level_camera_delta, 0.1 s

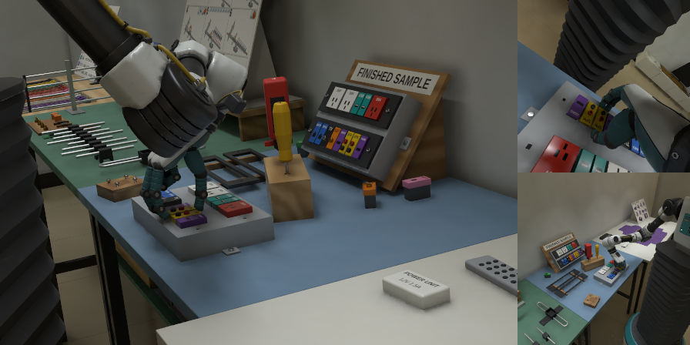R -172 398 1365, 0 100 -1, -92 0 -39, 45, tips 16 16 124, 24 76 125, 7 76 125, -10 43 56, -22 41 51. Base. Camera 455, -3 25 97, 99 10 0

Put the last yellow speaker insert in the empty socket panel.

R501479500500500500511t499495500i500506500m500506500r500497503l500499504 B500500500
